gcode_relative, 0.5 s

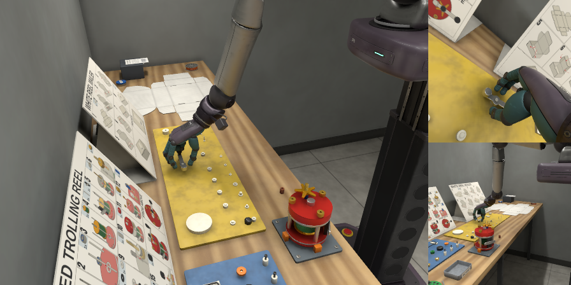R 619 -68 30, 10 1 -99, 99 11 10, 33, tips 15 23 124, 24 71 125, 6 71 125, -10 40 66, -22 39 60. Base. Camera 629 773 614, -11 -84 -53, -99 15 -3

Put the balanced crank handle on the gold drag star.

G91 G1 X0.6 Y0.2 Z-0.6 A0.0 B0.0 C0.0 S23.1
M100 (thumb) -0.2 5.1 0.0
M100 (index) -0.1 -5.2 0.0
M100 (middle) 0.0 -5.2 -0.1
